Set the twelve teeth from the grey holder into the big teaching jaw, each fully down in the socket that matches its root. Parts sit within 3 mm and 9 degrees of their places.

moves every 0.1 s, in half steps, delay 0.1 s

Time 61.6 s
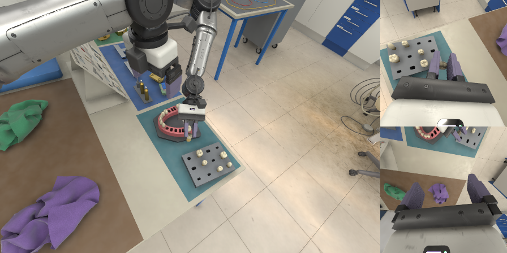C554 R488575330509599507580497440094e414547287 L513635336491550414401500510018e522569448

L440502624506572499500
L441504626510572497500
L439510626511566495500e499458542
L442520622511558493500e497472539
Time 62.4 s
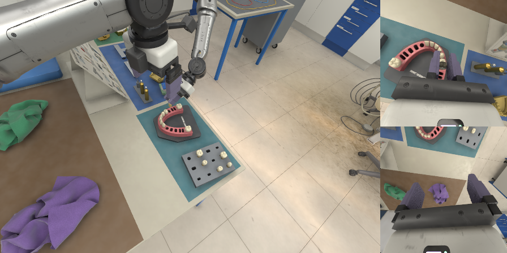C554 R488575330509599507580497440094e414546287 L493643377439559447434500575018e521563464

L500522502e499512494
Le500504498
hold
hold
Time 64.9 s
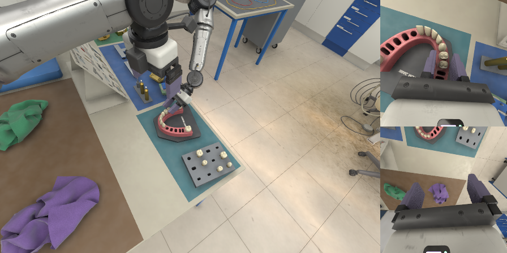C554 R488575330509599507580497440094e414547287 L492657378439560448435500576031e520572461

hold
L500474500500500500505
L503450496500496500500e505464511
L522434469498480502500e505460511
L543438438497462504500e504474502
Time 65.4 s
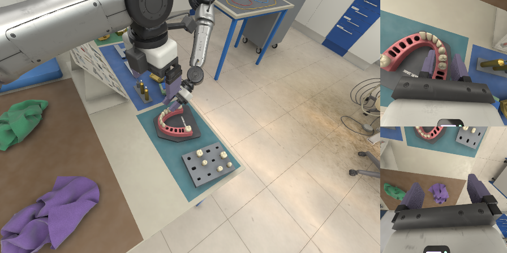C554 R488575330509599507580497440094e414547287 L494648376442559444431500572036e520566462

L558456414495446505500e501498494
L567482403495436505500e500518482
L567498405496430502500e502522464
L565502408500430500500
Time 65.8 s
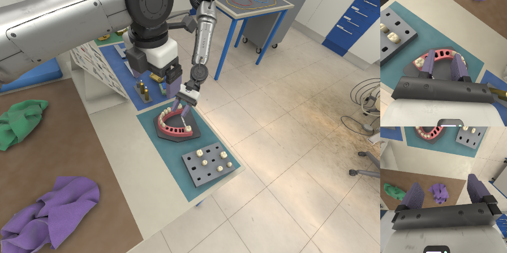C554 R488575330509599507580497440094e414546287 L507642357469555423407500537036e521568458

L566502410508430497500
L566502410514430498500
L567506407518432500500
L568514409520436502500
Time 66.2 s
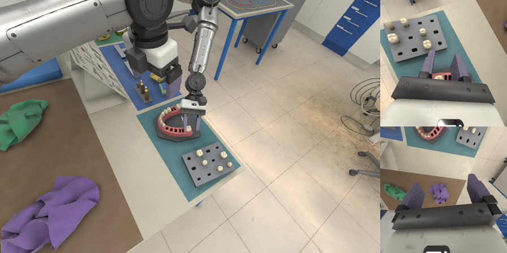C554 R488575330509599507580497440094e414547287 L521643338508562422401499489036e522564439

L557530423518446502500
L543544442516458502500
L524548469512474503500
L510536487506486501500
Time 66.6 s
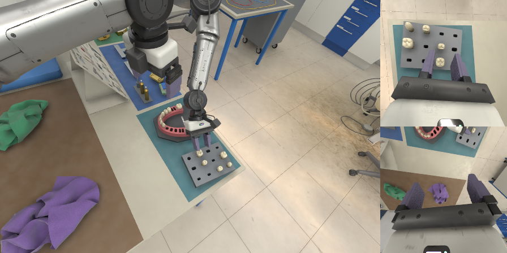C554 R488575330509599506580497440094e414547287 L531650325528570435409499459036e518563416

L504522498
hold
hold
hold
hold
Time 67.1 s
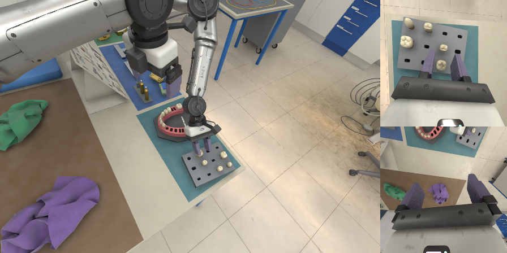C554 R488575330509599507580497440094e414547287 L531653325530571436410500457036e517564415

L498514500
L498528500
L498534500
L500530500500500500464
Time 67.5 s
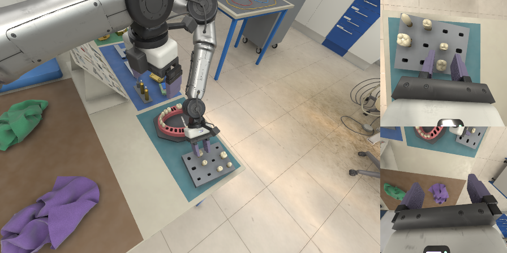C554 R488575330509599507580497440094e414547287 L531657325530571436410500457036e516568414

L502522500
L500512500
L500506500
hold
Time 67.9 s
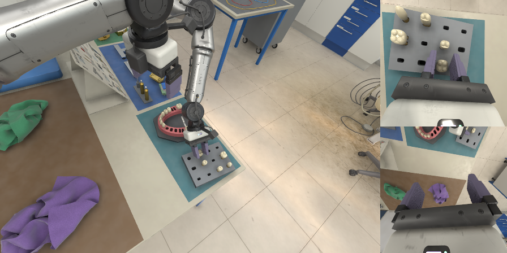C554 R488575330509599507580497440094e414547287 L531661325530571436410500457025e516571414

hold
hold
L502478502
L500450504500498500500
L497420510500486500500e517444524
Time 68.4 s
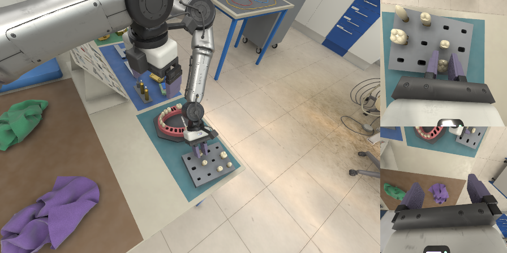C554 R487575330509599507580497440094e414547287 L531658325530571436410500457023e517567415

L491406523500470500500e518444534
L480422549500452500500
L470450572502440500500
L463478581502436500500
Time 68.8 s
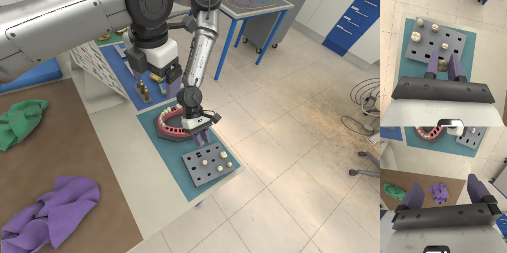C554 R488575330509599507580497440094e414546287 L528641333545571446424500435023e520559423

L463492581500434500500
L465502581500432500500
L465502579500432500500
L465502579502432500500e495526491
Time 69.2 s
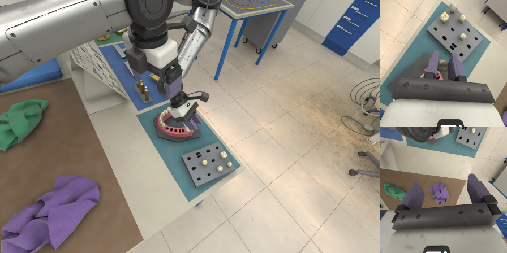C554 R488575330509599507580497440094e414546287 L520639350565571473462499408023e520563425

L463502579502432500500e495526491
L461502581502432500500e495520491
L460502585502432500500e496520497
L456506590502432498500
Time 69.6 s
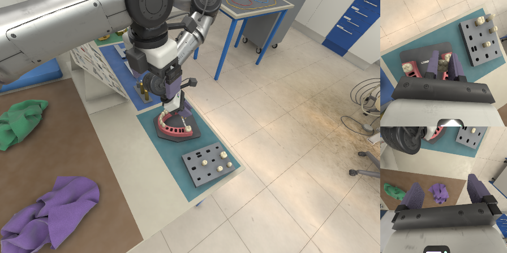C554 R488575330509599507580497440094e414546287 L513639367570572506509500400023e520567424

L454514590500434498500e497530512
L461530575500448500500e496516498
L472544552502464500500e495516493
L485546526502482500500e493522491
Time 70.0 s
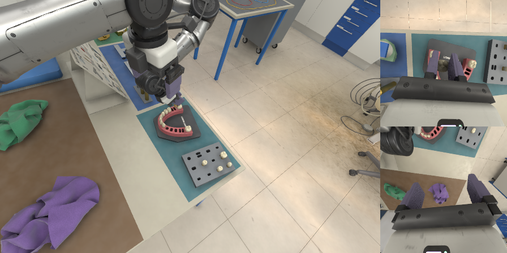C554 R488575330509599507580497440094e414547287 L504643383562571533548500412023e519572425

L493538509500494500500
L500522500
hold
L500500500
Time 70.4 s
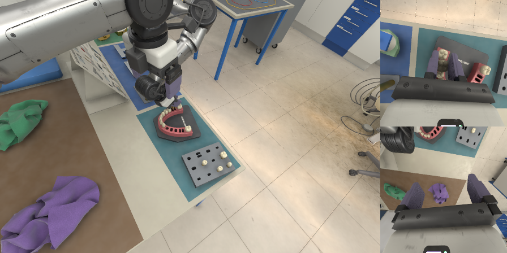C554 R488575330509599507580497440094e414546287 L503649385560571537552500415023e518575424

hold
hold
hold
hold
L500504500
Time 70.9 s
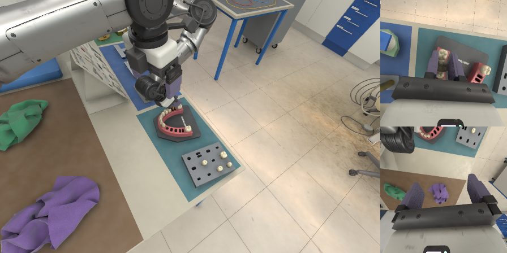C554 R488575330509599507580497440094e414547287 L503649385560571536552500415023e518575424

L498508500500498502500
L496510500
L498512498
L500512498
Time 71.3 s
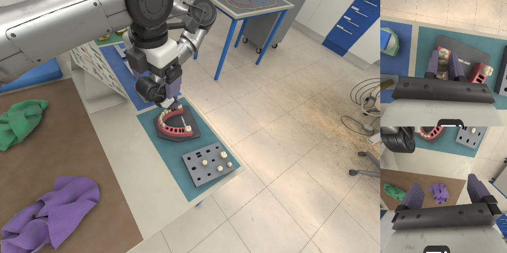C554 R488575330509599507580497440094e414546287 L502651385559571537553500415023e517576424

L500512500
L500512500
L500512500
L500512500
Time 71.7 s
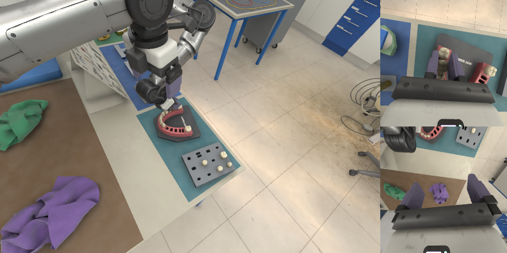C554 R488575330509599507580497440094e414546287 L503653385559571537553500415023e517577424

L498512500
L500512500
L500512500
L500510500500500500512
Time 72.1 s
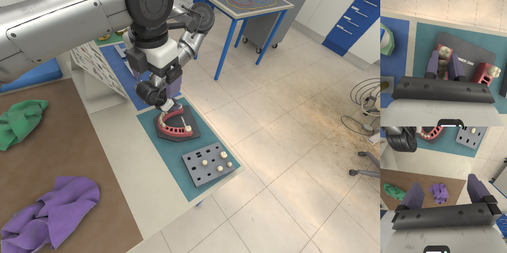C554 R488575330509599507580497440094e414546287 L502656385559571537553500415023e516579423

L500508500
hold
hold
hold
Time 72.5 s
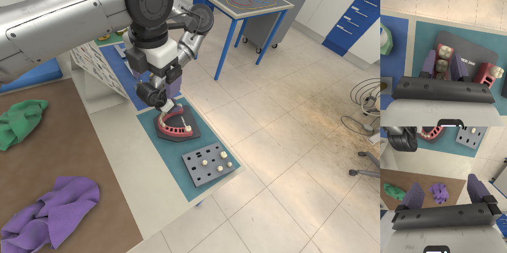C554 R488575330509599507580497440094e414546287 L502657385560571537553500415035e516580423

hold
L500474500
L503450492500504498500
L521440459500524496500
L541448423502544496500
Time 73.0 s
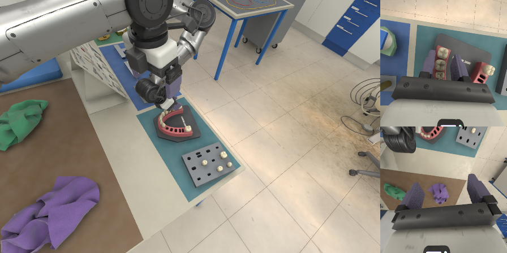C554 R488575330509599507580497440094e414547287 L504649382563571533547500412035e518575423

L550466399502560496500e499446456
L552486393501568494495e497452460
L548498398501572492500e497468472
L545500402499572492500e499490494
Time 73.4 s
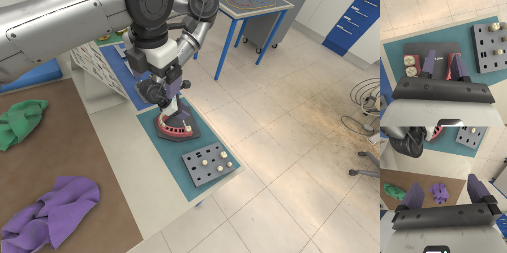C554 R488575330509599507580497440094e414547287 L515645361574567502502500400035e517565415

L543500406497572492500e504508516
L543500408497572492500e507508523
L541500408495572493500e506500519
L541498404495572495500e504508520
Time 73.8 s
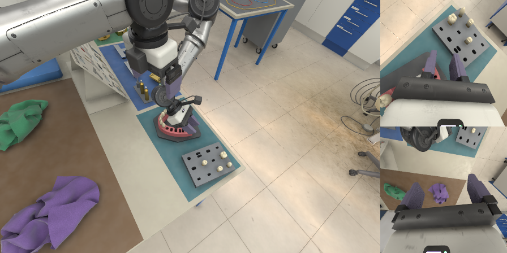C554 R488575330509599507580497440094e414547287 L524645341569563464453500412030e518566418

L543500402493572495500
L545506404493568495500
L540518413494560497500
L532530428494550499500
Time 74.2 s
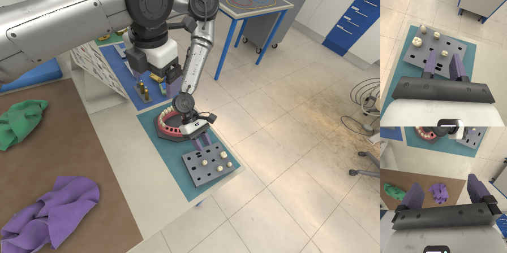C554 R488575330509599507580497440094e414546287 L533646321546559434418501443030e517568416

L519538455496532500500
L508536483498516500500
L502522496500506500500
L500510500500502500500
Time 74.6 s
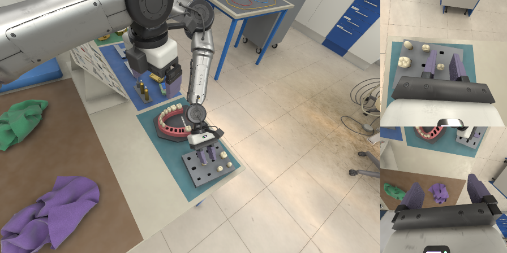C554 R488575330509599507580497440094e414547287 L536652315535558426410500457030e515575413

L500502500
hold
hold
hold
L500514500
